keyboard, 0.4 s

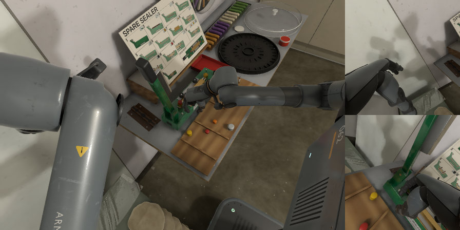R 38 711 500, -1 100 0, -95 0 30, 13, tips 16 25 124, 25 67 125, 6 43 74, -13 40 66. L -244 348 208, 0 100 0, 85 0 -53, 96, tips 17 13 122, 29 -106 123, 6 -107 125, -18 -107 121. Base. Camera 1660, -6 83 56, 100 7 0

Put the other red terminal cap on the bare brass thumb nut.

R> d32 f28 s30 e15
